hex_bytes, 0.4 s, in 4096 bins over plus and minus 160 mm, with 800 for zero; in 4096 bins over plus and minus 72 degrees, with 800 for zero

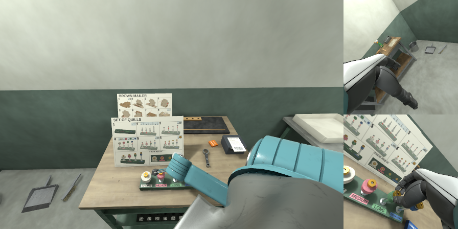R 22 584 345, 0 100 0, 13 0 99, 13, tips 15 33 124, 24 61 125, 6 60 125. L -540 311 -206, -1 100 1, 97 1 -25, 96, tips 15 12 123, 21 -106 124, 4 -106 125. Base. Head -46 36. Camera 1542, 0 59 81, 100 0 0

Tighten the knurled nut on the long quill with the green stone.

7FE80080280C7FF7D7DFD7DE73483F81087981A804862827800800800800800800000800800800800800800800800800800800800800800
